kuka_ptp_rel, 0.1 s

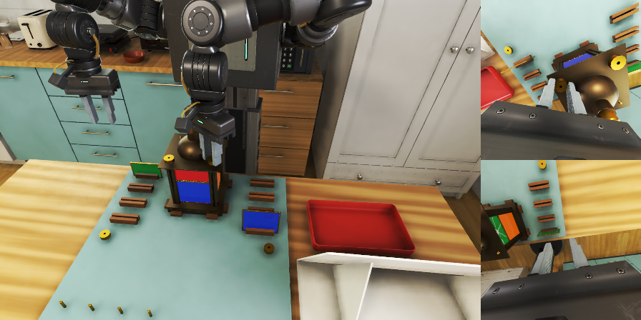R joints 126 33 -114 120 -72 24 164, 459 -232 242, 0 0 -100, 17 -99 0, 34. L joints 115 8 -109 98 -71 22 149, 505 62 198, 0 0 -100, -52 -86 0, 24. Torso joints 781. Base. Camera 1005 223 610, -77 -14 -63, -19 98 1

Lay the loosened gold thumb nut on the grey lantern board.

R: PTP_REL {A1 -0.41, A2 -1.45, A3 0.41, A4 -1.03, A5 0.16, A6 0.19, A7 0.05}
L: PTP_REL {A1 0.93, A2 0.21, A3 -0.05, A4 -0.01, A5 -0.02, A6 0.94, A7 -0.44}
L: GRIP(15.3)
